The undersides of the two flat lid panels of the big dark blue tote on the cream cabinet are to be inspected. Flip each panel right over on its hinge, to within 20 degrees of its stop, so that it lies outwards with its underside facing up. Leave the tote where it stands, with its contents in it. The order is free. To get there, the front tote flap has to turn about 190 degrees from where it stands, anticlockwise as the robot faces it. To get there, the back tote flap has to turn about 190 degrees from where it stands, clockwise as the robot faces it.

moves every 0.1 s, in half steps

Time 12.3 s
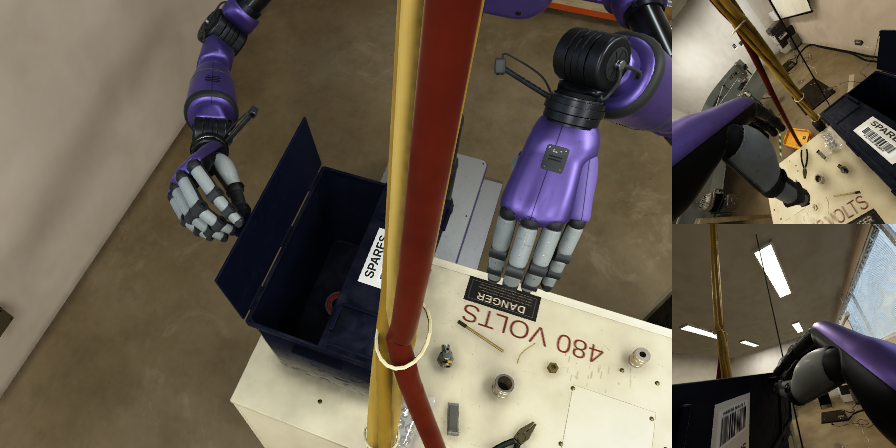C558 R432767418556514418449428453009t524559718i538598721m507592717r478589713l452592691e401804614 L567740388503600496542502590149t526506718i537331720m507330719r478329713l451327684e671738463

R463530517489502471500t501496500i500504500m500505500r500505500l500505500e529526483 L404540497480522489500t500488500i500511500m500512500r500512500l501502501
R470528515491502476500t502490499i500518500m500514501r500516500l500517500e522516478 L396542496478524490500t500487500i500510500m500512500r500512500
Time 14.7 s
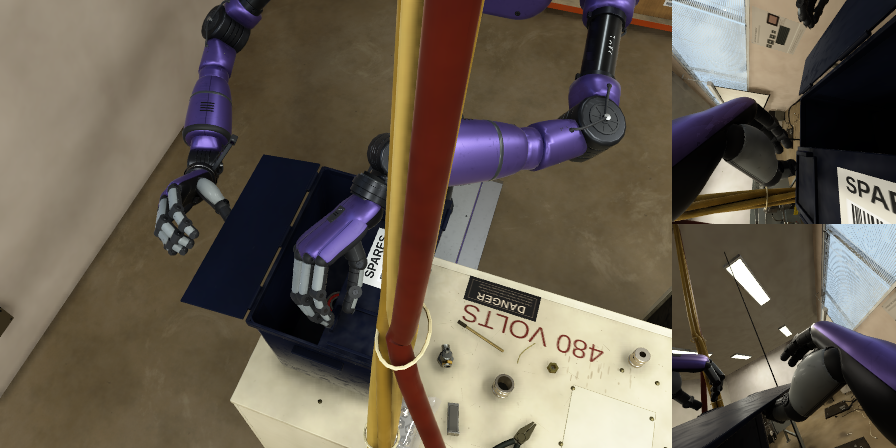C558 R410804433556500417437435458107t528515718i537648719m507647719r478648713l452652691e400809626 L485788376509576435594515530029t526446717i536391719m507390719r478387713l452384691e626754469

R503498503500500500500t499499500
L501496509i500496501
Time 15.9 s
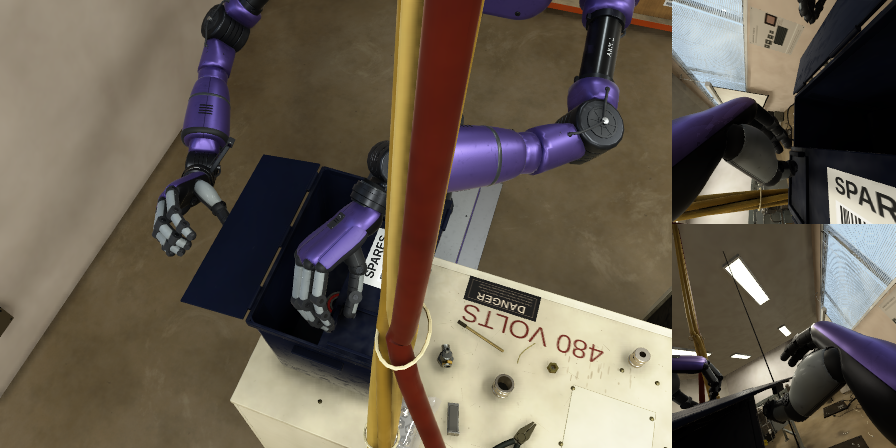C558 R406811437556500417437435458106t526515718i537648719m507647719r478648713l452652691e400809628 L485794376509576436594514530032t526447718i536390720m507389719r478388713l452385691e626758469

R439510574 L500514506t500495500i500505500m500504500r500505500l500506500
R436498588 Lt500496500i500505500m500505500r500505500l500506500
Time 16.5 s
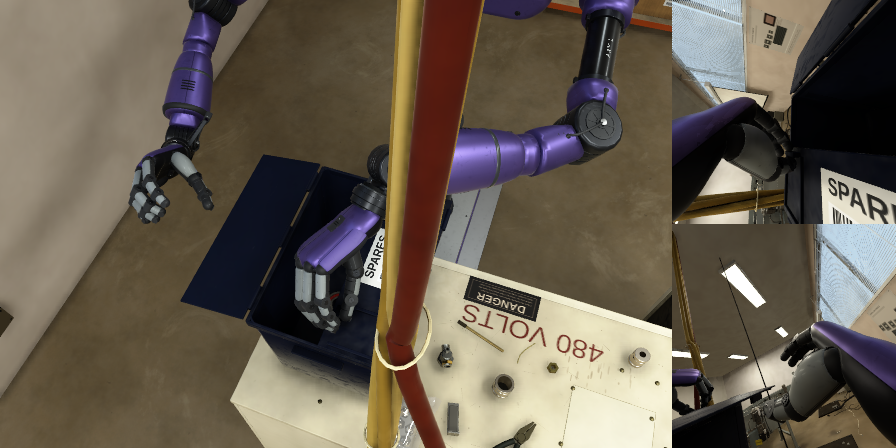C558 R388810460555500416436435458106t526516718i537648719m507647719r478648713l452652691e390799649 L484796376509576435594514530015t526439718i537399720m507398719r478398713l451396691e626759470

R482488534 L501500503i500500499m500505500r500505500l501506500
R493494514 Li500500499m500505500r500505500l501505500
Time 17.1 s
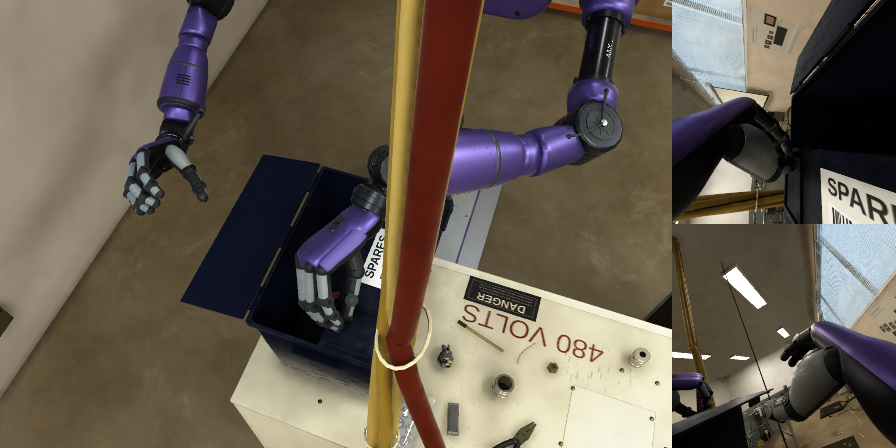C558 R384808465556500417437435458106t526516718i537648719m507647719r478648713l452652691e388796651 L484796376508576435594515530011t526440718i537399719m507407719r478407713l452404691e626759470

Lt501485496i500507498m501501499
R502498505 Lt501484495i499509497m501503499
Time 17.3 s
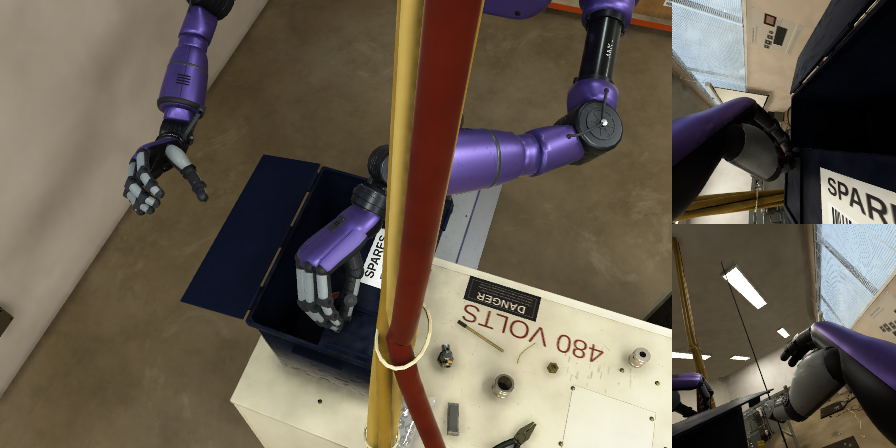C558 R384808465556500417437435458106t526516718i537648719m507647719r478648713l452652691e388796651 L485796376509576435594515530008t526437717i537400719m507406718r478406713l452403692e627759470

hold
R501498504 Lt502485496i499511497m500502500r500502500l500501500
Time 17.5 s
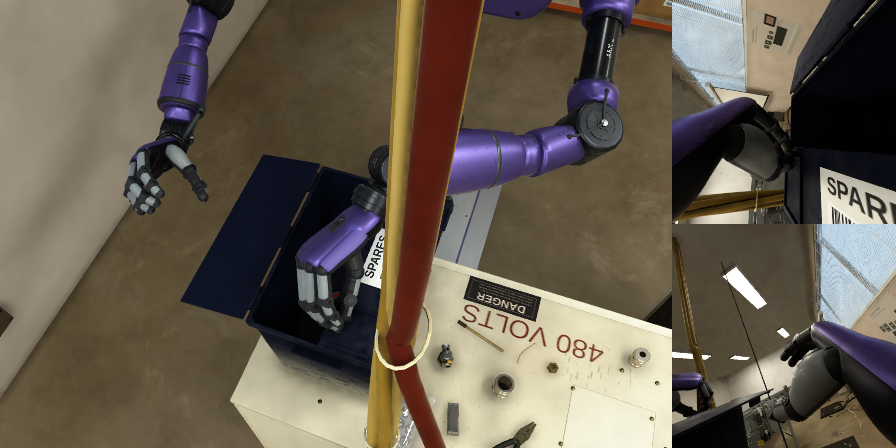C558 R384808465556500417437435458106t526516718i537648719m507647719r478648713l452652691e388796651 L485796376508576435594515530006t526436717i536400719m508408718r478406713l452403692e627759470

hold
hold
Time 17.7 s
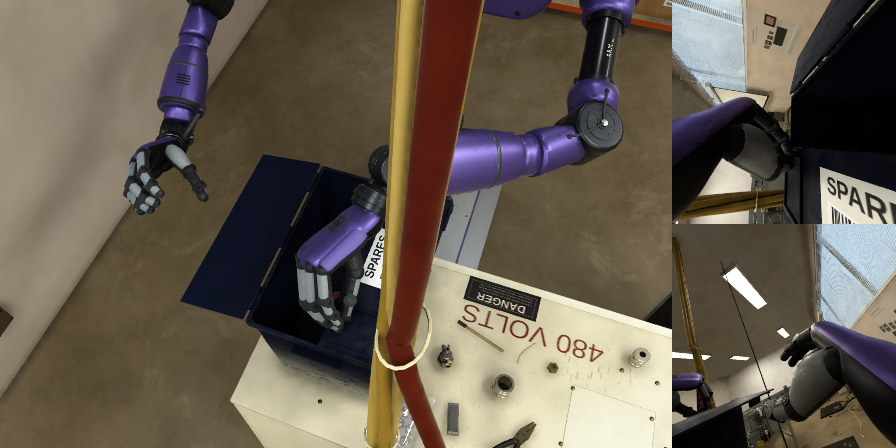C558 R384808466556500417437435458106t526516718i537648719m507647719r478648713l452652691e388796651 L485796376508576435594515529005t526436717i537400720m508409718r478408713l452404692e627759470

R499500504 Lt502484495i500511496m500502499r500502500l500502500
hold
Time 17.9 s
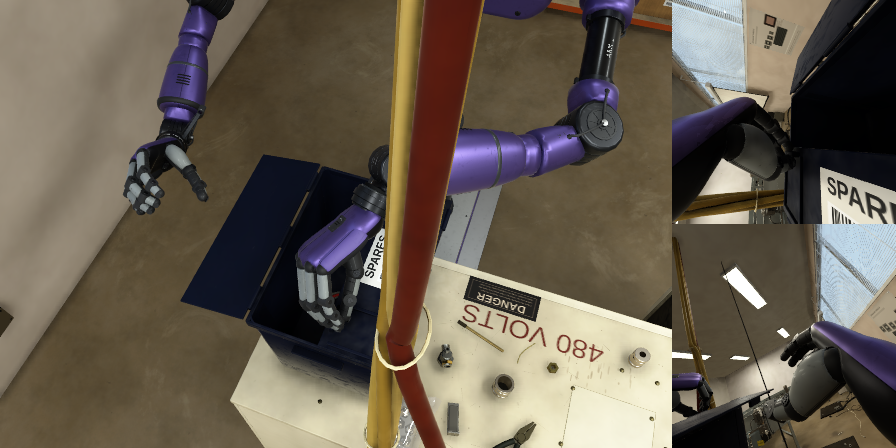C558 R384808466556500417437435458106t526516718i537648719m507647719r478648713l452652691e388796651 L485796376508576435594515529005t526436717i537400720m508410718r478408713l452404692e627759470

hold
hold
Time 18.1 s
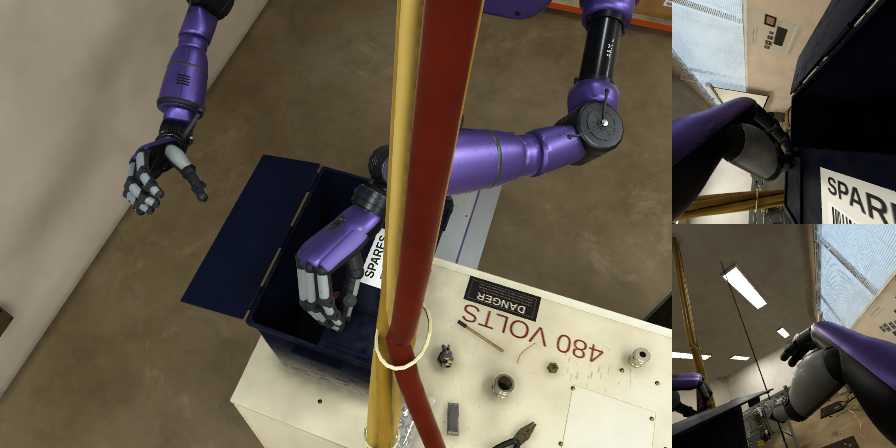C558 R384808466556500417437435458106t526516718i537648719m507647719r478648713l452652691e388796651 L485796376508576435594515529004t526436717i537401719m508411717r478410713l452406692e627759470

L503490503503498503500
L506482500505498510500
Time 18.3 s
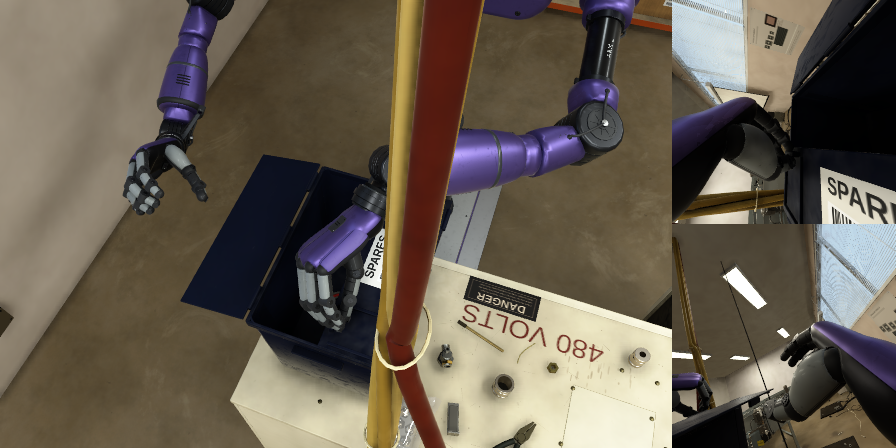C558 R384808465556500417437435458106t526516718i537648719m507647719r478648713l452652691e388796651 L485796376508576436594516530004t526436717i538400720m508411717r478410713l452406692e627760470

L509468499507500517500
L516458497509500522500
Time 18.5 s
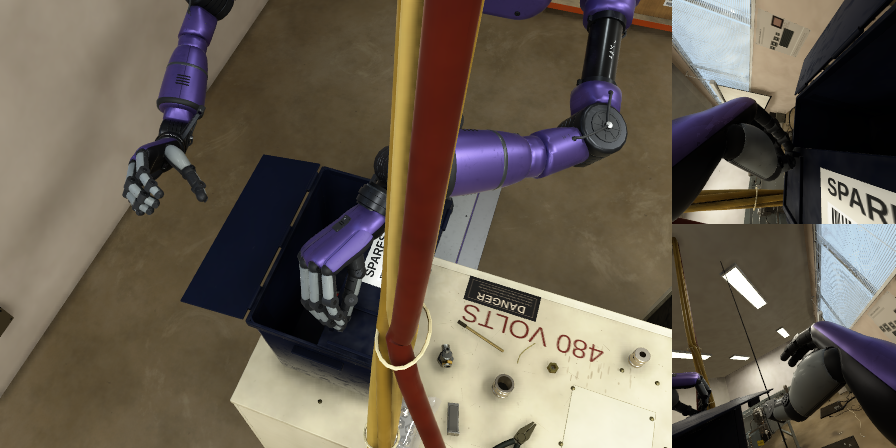C558 R384809465556500417437435458106t526516718i537648719m507647719r478648713l452652691e388796651 L485794376503578437593521530004t526436717i538401719m508411717r478410713l452406692e630761469

L523450495513500530500e527504495
L526448492514500534500e535510495
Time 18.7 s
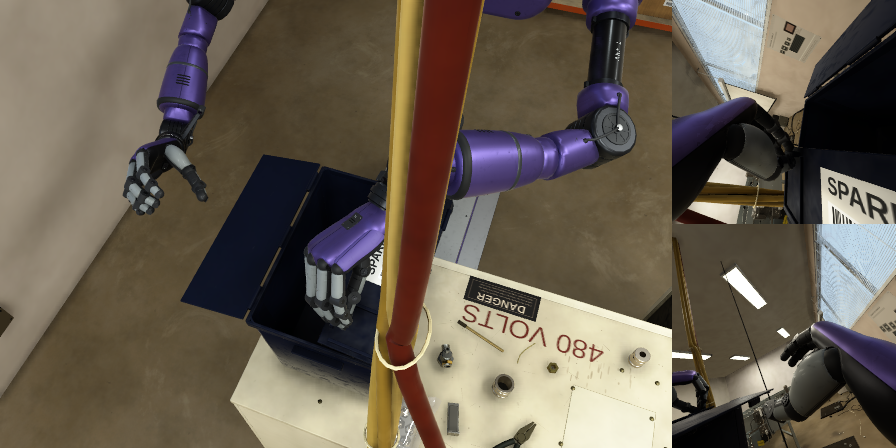C558 R384808465556500417437435458106t526516718i537648719m507647719r478648713l452652691e388796651 L487789375494580441590529531004t526435717i538400719m508411717r478410713l452406692e636762468

L531444489515500537500e534520499
L536448489516498535500e531524502
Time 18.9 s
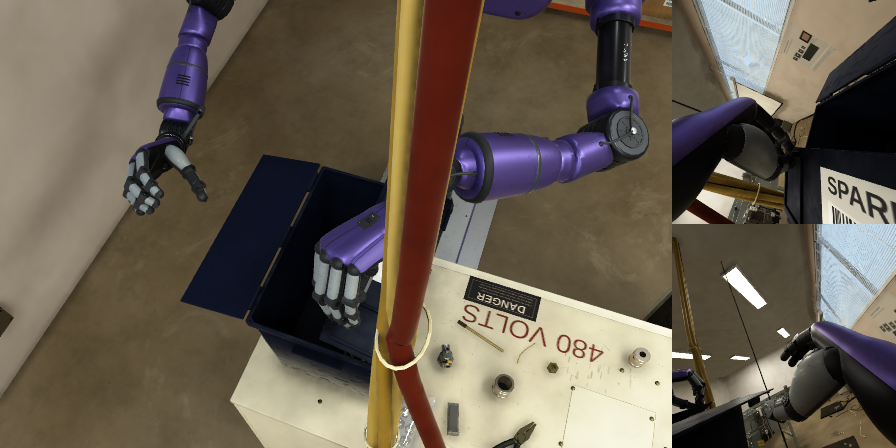C558 R384808465556500417437435458106t526516718i537648719m507647719r478648713l452652691e388796651 L489784374483582445586540532004t526436717i538400719m508411717r478410713l452406692e643765468

L538452488516498535500
L540456488516498535500
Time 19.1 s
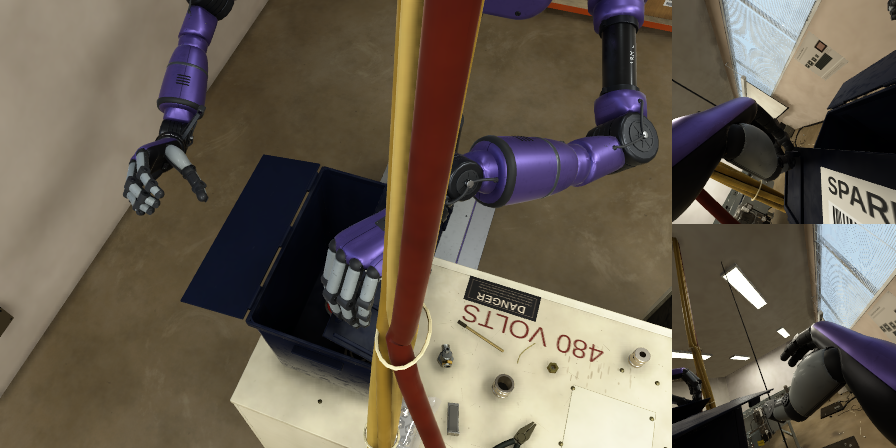C558 R384808465556500417437435458106t526516718i537648719m507647719r478648713l452652691e388796651 L492779373472582450580549535004t526436717i538400719m508411717r478410713l452406692e649768468

L543458485516498535500
L546460484515498537500
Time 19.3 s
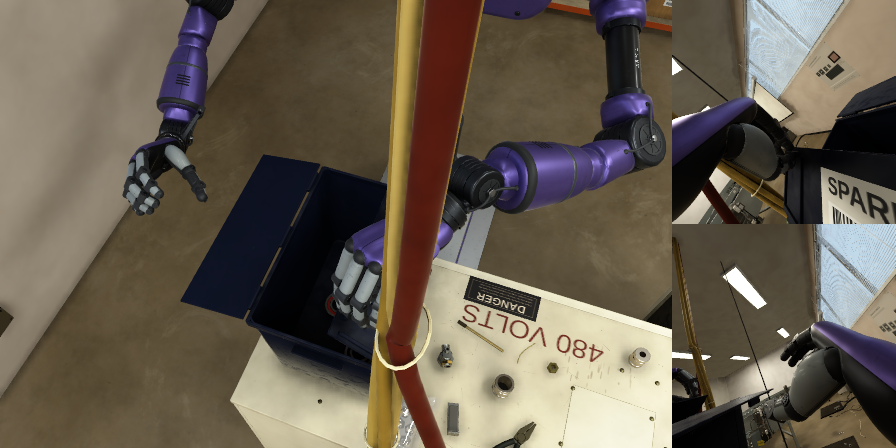C558 R384809465556500417437435458106t526516718i537648719m507647719r478648713l452652691e388796651 L495776372463580453574555537004t526436717i538400719m508411717r478410713l452406692e655772469

L548464485513498536500t503485496i498512497
L549470485514498534500
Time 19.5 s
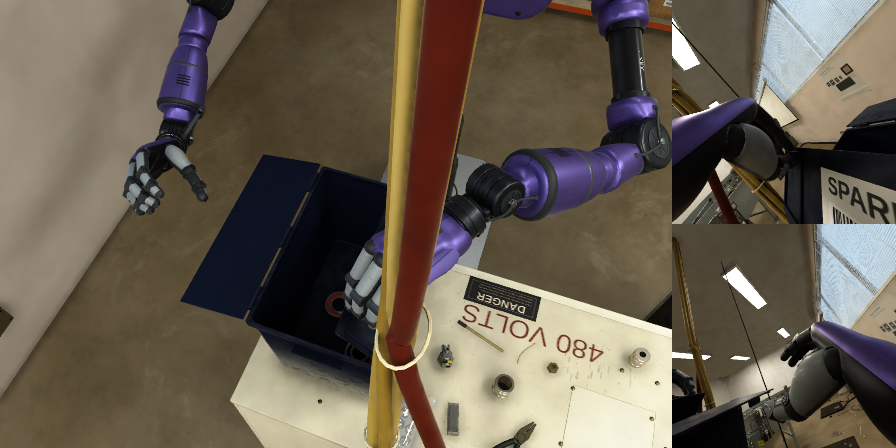C558 R384808465556500417437435458106t526516718i537648719m507647719r478648713l452652691e388796651 L500771370450576458564565541004t526436717i537401720m508411717r478410713l452406692e661777471

L550474483516500535500
L553478482516500535500
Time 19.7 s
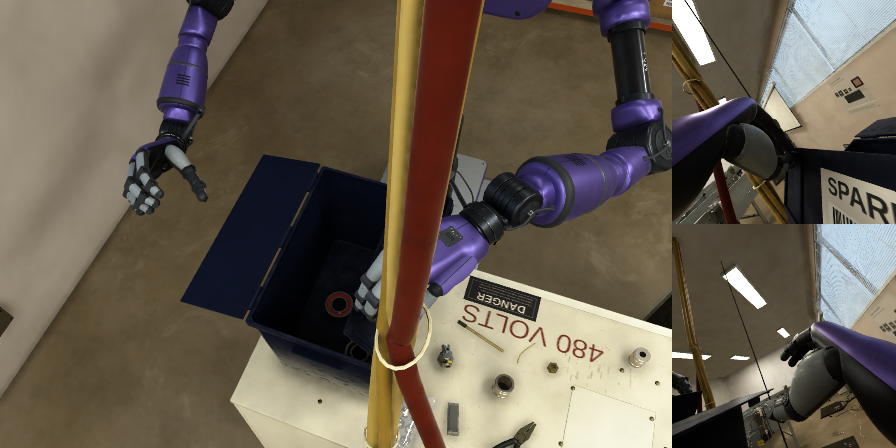C558 R384809465556500417437435458106t526516718i537648719m507647719r478648713l452652691e388796651 L505768368440570462555571545004t525437717i536401720m508411717r478410713l452406692e667781473

L555484483516498535500
L554488485516498535500
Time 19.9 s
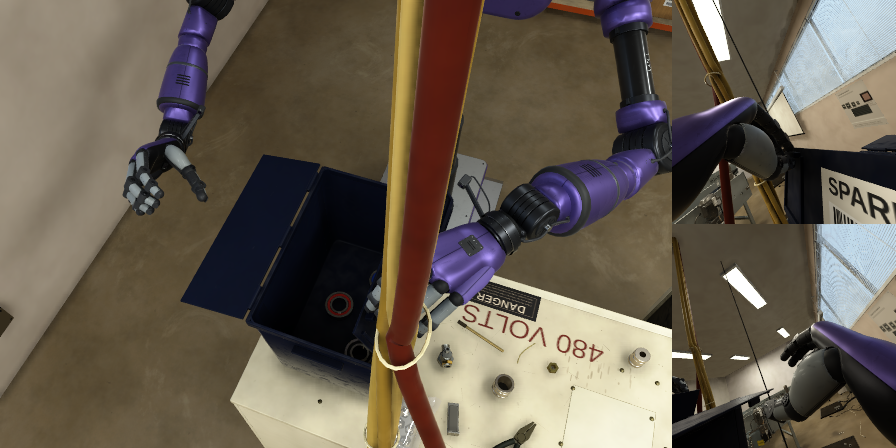C558 R384808465556500417437435458106t526516718i537648719m507647719r478648713l452652691e388796651 L510766366431564466545575548004t525437718i536401720m508411717r478410713l452406692e671784475

L551492488516500535500t505483495
L549494492516500535500
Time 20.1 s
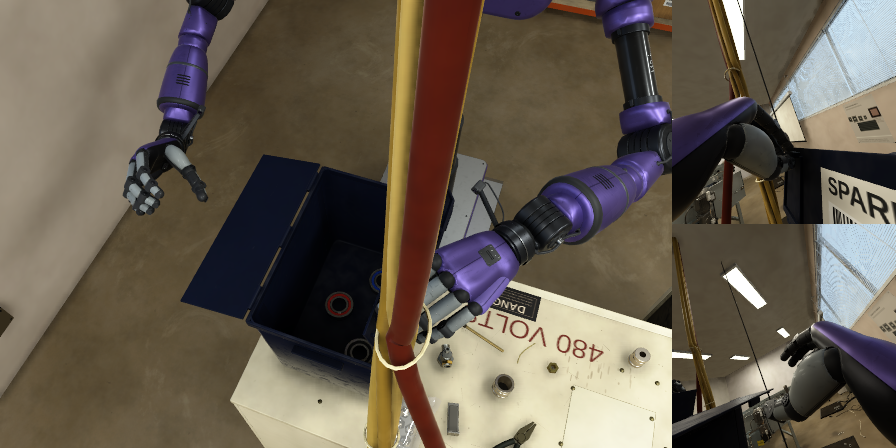C558 R384808465556500417437435458106t526516718i537648719m507647719r478648713l452652691e388796651 L515765364423555470535578552004t525436717i536401720m508411717r478410713l452406692e676787477

L539494496512500527500e526474492
L529492501509500518500
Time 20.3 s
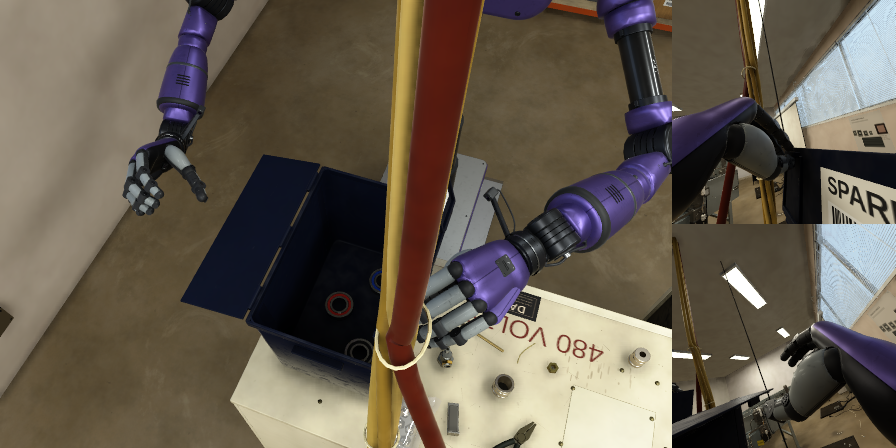C558 R384809465556500417437435458106t526516718i537648719m507647719r478648713l452652691e388796651 L518764363417549472527579555004t525436717i536401720m508411717r478410713l452406692e681788478

L525490502507498511500
L523490500508498509500e477506499
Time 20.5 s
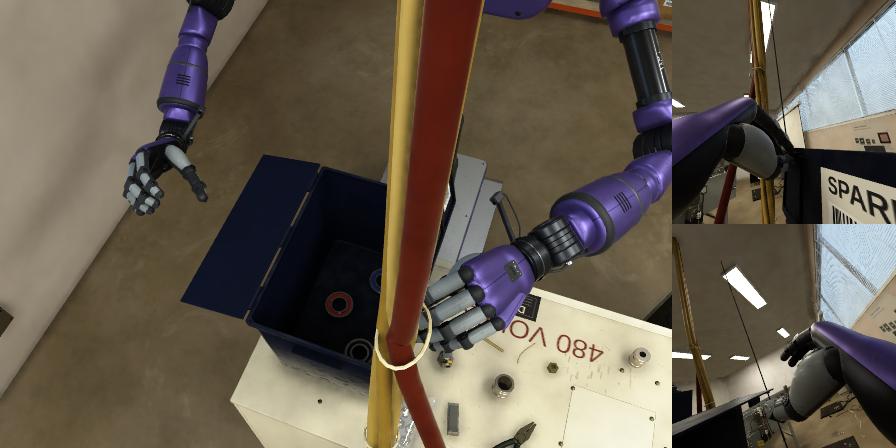C558 R384808465556500417437435458106t526516718i537648719m507647719r478648713l452652691e388796651 L522764362414543473521579557004t525436717i536401720m508411717r478410713l452406692e685785477

L522490497507498511500e456536510
L530494493507498515500e436570527
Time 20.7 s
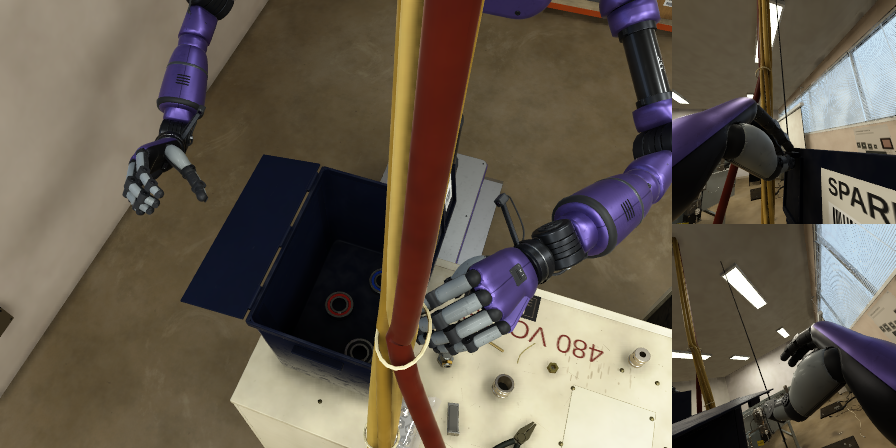C558 R384808466556500417437435458106t526516718i537648719m507647719r478648713l452652691e388796651 L524764361412539474518579559004t525437718i536402720m508411717r478410713l452406692e685787479

L538502488512498521500e414598542
L545508486514498528500t504488496i500507497e398608552
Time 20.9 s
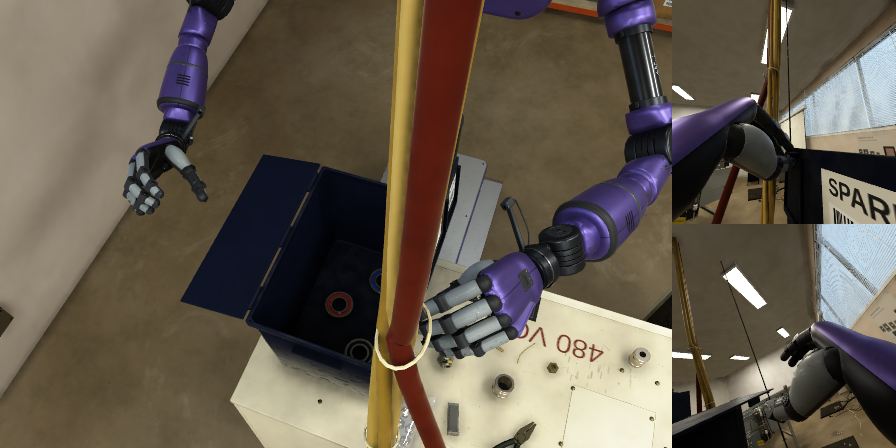C558 R384809465556500417437435458106t526516718i537648719m507647719r478648713l452652691e388796651 L527764359409534475512578562004t525437718i536402720m508411717r478410713l452406692e681796483

L548516485514498532500t501496499i500502499e380608560
L550520483515498537500t500501500i500499500m500499500r500499500l500499500e366598564
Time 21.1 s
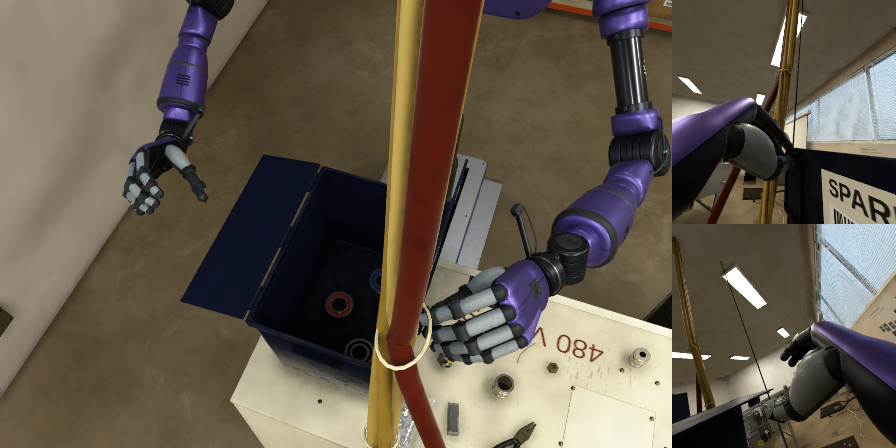C558 R384808465556500417437435458106t526516718i537648719m507647719r478648713l452652691e388796651 L532765357406525476504575565006t525438718i537402719m508411717r478410713l452406692e675806489

L548526485515498537500t500501500i500497500m500497500r500497500l500497500e365578560
L544530488515498537500t501502499i500496500m500496500r500496500l500496500e375556550
